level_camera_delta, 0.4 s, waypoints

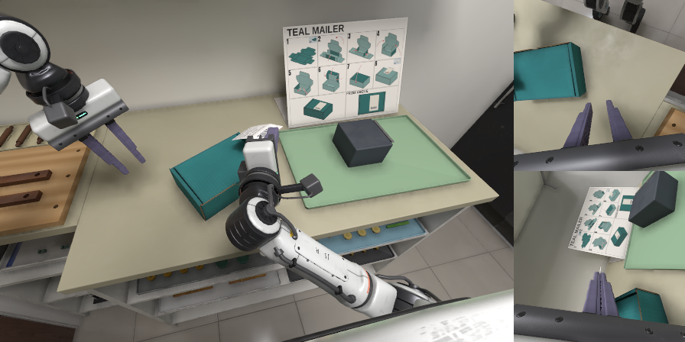R 37 342 397, 17 20 97, 17 96 -22, 0. L -277 369 334, 12 99 11, -73 17 -67, 30. Base. Head -12 50. Camera 1345, 0 77 64, 100 0 0

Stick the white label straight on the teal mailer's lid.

R416531471499521496500 L500500500500500500500 B500500500 E501500
